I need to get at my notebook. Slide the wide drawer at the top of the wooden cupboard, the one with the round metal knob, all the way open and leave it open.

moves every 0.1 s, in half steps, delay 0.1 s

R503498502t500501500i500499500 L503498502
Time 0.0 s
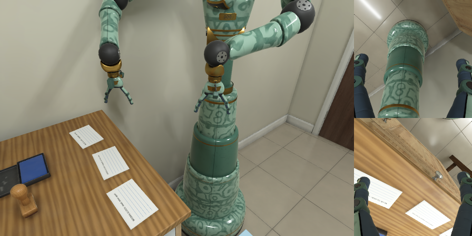C532 R444589420500600500599500485083t500451596i500549597e443508471 L524581388500600500401500514083t500550596i500451597e581520410

R507496500500502504500t500509500i500488500 L511494502
R515494495498504511500t500512500 L521488501
R529488487499506521500t500511499i500490499 L542476497
R544484478499510532500t500508499i500492499 L564464492
R554480472497514543500t500506500i500496500 L582454489
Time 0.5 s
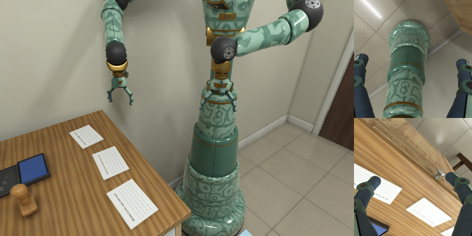C532 R449587417486599500597514481061t500464596i500535597e444510470 L532577387500600500401500514083t500550596i500451597e590518408

R559478468495514546500t500501501i500497500 L589450489
R559476465496516549500t500507501i500481498 L589450489
R559478465496516549500t500499500i500498500 L588450490
R557478467496516549500t500501499i500502500 L590448491
R557478467496516549500 L591448490
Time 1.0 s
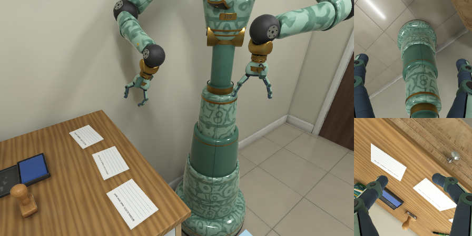C532 R463581408445583502578552467049t500468597i500528597e456522457 L556563384500600500401500514083t500550596i500451597e613510409

R559478468496516549500 L591448490
R559480468497516547500 L589450489
R555484470497512540500e564498417 L576456490
R541486478497508531500e541460406 L557466495
R525488485499508525500e537448412 L544472496
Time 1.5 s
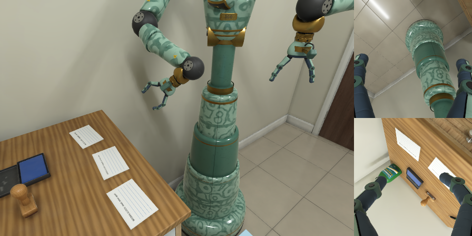C532 R477576399418557508548576457052t500468596i500531597e473525437 L577552381500600500401500514083t500550596i500451597e629500415

R519490488498508522500e543458430 L539476498
R517492492499508518500e543474449 L532480498
R513492494499506513500e536484468 L523484500
Re521492485
L501496503
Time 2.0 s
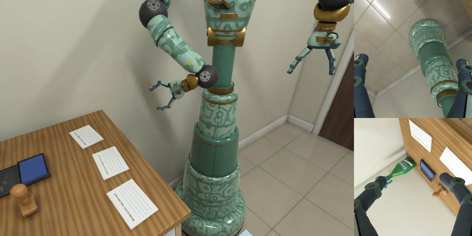C532 R481574396411544512534582454052t500468596i500531597e481518426 L584547380500600500401500514083t500550596i500451597e634497418

hold
hold
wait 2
R499498506
L498498503
hold
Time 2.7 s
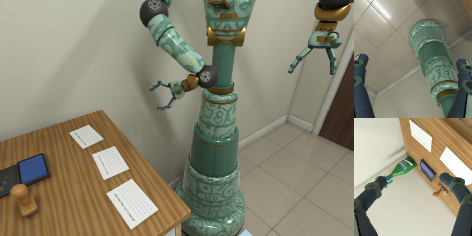C532 R481574397411544512534582454052t500468596i500531597e481518426 L584547380500600500401500514083t500550596i500451597e634497418

hold
hold
R499500502 L500500504
R498508503e502510497 L500508504e498518499
R498520503e502522497 L498520503e497532501
R499530502e502532497 L498530503e497540498
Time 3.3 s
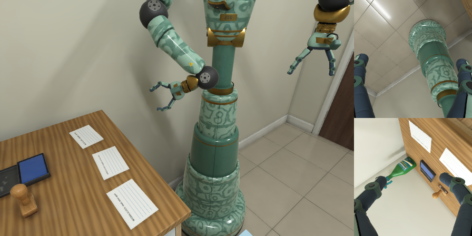C532 R481576397411544512534582454052t500468596i500531597e481520426 L584550380500600500401500514083t500550596i500451597e634500418

R499538502e504540498 L499538502e497544498
R500546504e505544499 L499546502e496550500
R500550504e510546499 L498550503e496550500
R499542502e507542497 L498542503e498546499
R499540502e504540498 L498540503e498544499
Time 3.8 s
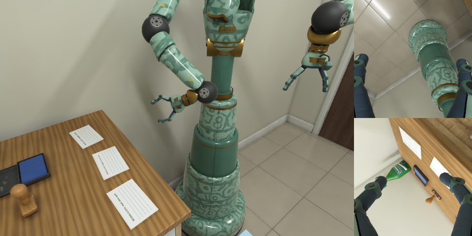C532 R481588397411544512534582454052t500468596i500531597e482531426 L584562380500600500401500514083t500550596i500451597e634512419

R498538503e502538497 L500538504e498544499
R498536503e502538497 L499536502e498542499
R499534502e500538496 L499534502e498540496
R499538502e502540497 L499538502e498542496
R498538503e502540497 L498538503e498544499
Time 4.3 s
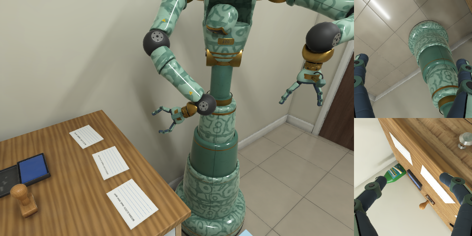C532 R481599397411544512534582454052t500468596i500531597e481541425 L584572380500600500401500514083t500550596i500451597e634524419

R500536504e502538497 L498536503e498542499
R500536504e502538497 L499536502e499540497
R499536502e502538497 L501536503e499542497
R499540502e503540495 L501538503e498544499
R499538502e501540494 L499538502e498544496
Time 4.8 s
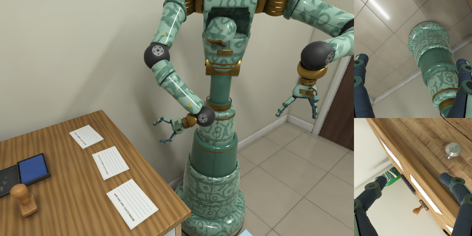C532 R481610397411544512534582454052t500468596i500531597e481552424 L584583380500600500401500514083t500550596i500451597e634535419

R499542502e503542495 L499542502e498546496
R498542503e502542497 L498542503e498546496
R498540503e502540497 L498540503e499544497
R499536502e500538496 L498536503e499542497
R499538502e501540494 L501536503e499544497
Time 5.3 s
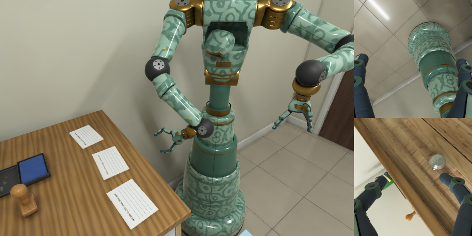C532 R481621397411544512534582454052t500468596i500531597e481562424 L584594380500600500401500514083t500550596i500451597e634546418

R499540502e501540494 L501538503e499546497
R499540502e501540494 L499540502e498546496
R499536502e499540495 L499538502e498544496
R498530503e496536495 L498532503e499544497
R498522503e494530494 L498522503e499536497
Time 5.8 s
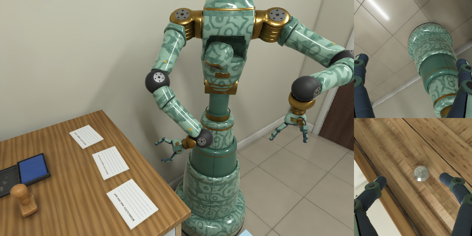C532 R481631397411544512534582454052t500468596i500531597e480573422 L584604380500600500401500514083t500550596i500451597e634558418

R499512502e499518495 L499512502e499522497
L499502502e498510499
hold
hold
hold
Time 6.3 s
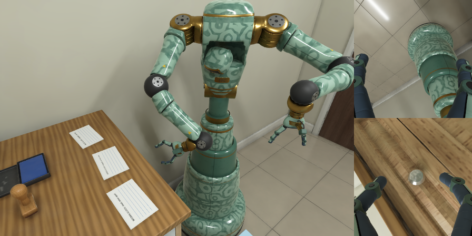C532 R481632397411544512534582454052t500468596i500531597e479575422 L584606380500600500401500514083t500550596i500451597e634561418

hold
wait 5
R487500494e502494492
R474502484e503486488
R457504474e499486490
R444506468
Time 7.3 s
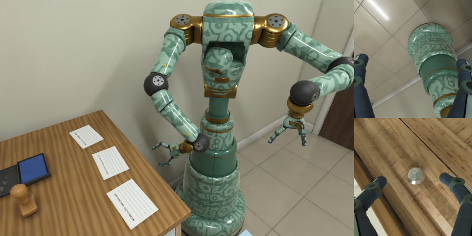C532 R476633393411544512534582454052t500468596i500531597e479572420 L584606380500600500401500514083t500550596i500451597e634561418

R436510470
R436512475499500502500t500504500i500496500
R442514484t500510500i500485499
R449514492t500504500i500496500
R463512499t500504500i500495500
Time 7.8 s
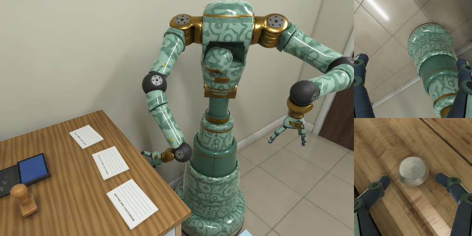C532 R460637387411543512534582454037t500475596i500523597e477573421 L584606380500600500401500514083t500550596i500451597e634561418

R477508503i500498500
Rt500513498i500480495
R496500502t500504500i500498500
Rt500510498i500487497
R501498503t500503501i500499502
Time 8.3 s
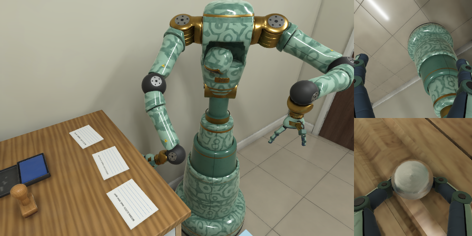C532 R457638387411543512534582454021t500482595i500514595e477574422 L584606380500600500401500514083t500550596i500451597e634561418

hold
Rt500502500i500497500
Rt500512495i500483492
Rt500514494i500480489
Rt500513495i500482491
Rt500514495i500480489
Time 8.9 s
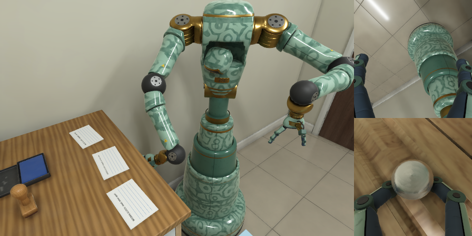C532 R457638387411544512534582454010t500488595i500508595e477574422 L584606380500600500401500514083t500550596i500451597e634561418

Rt500515494i500478487
Rt500516493i500476485
Rt500516492i500474483
Rt500517491i500473481
R511498509500500500500t500515493i500475484
R523498516t500514494i500476485
R544498531498502499500
R564500548498504496500t500514494i500477486
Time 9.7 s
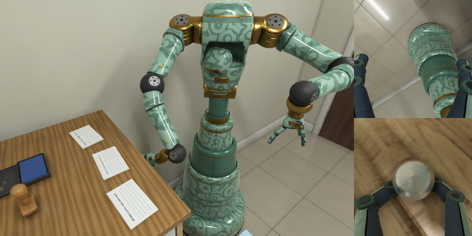C532 R460638389411544512535582454009t500489595i500508595e476573423 L583606380500600500401500514083t500550596i500451597e634561418

R582498562498504496500i500479487
R587498565498504496500t500513494i500480488
R587500565499504495500t500511495i500481489e517512499
R587500565499506495500t500510496i500482490e528506489
R587500565498506496500i500483491e536502482
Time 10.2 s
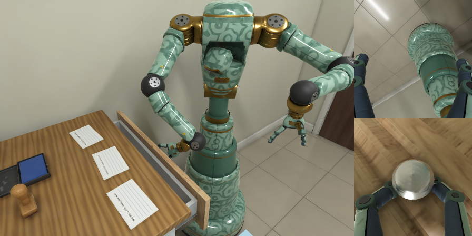C532 R481638405414549515537579451008t500489595i500508596e477575423 L584606380500600500401500514083t500550596i500451597e634561418

R589500566498504496500e546500479
R588500567497504493500e554498477
R586500566497506493500e559500480
R586500566499506495500e563504485
R586500566499504495500e564512495
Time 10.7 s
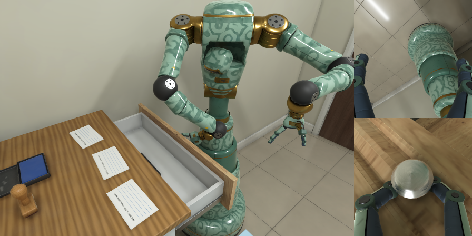C532 R504638422417554517539576448008t500489595i500508596e491575418 L584606380500600500401500514083t500550596i500451597e634561418

R586500566499504495500e568514499
R586500566496506495500e571514503
R584500565496506495500e565520512
R581500563499504495500
R571500557499504495500
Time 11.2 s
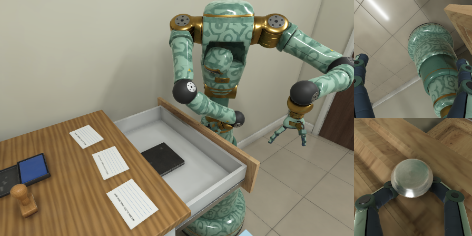C532 R525638438421558519541574446008t500489595i500508595e507580420 L584606380500600500401500514083t500550596i500451597e634561418

R558500547498504496500t500509497
R539500533t500508497i500485492
R524498522498502499500t500507498i500486493
R515498514t500505498i500488494
R512498512i500489494
